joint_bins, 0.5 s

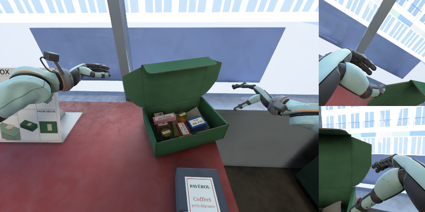R joints 71 82 -65 91 29 7 106, 674 -273 970, 39 75 -53, 89 -15 44, 81, tips 13 -10 103, 18 89 104, 3 89 106. L joints 65 74 -35 102 75 -32 113, 659 198 1077, 35 -91 -23, -93 -37 5, 34, tips 13 -16 104, 18 -63 105, 3 -63 105. Torso joints 156. Base. Head 2 24. Camera 215 3 1280, 79 3 -62, 3 -100 -1

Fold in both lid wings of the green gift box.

182 98 30 54 91 217 185 255 128 128 128 128 128 128 128 128 128 91 99 155 132 62 148 156 109 128 128 128 128 128 128 128 128 128 128 128 128 128 128 128
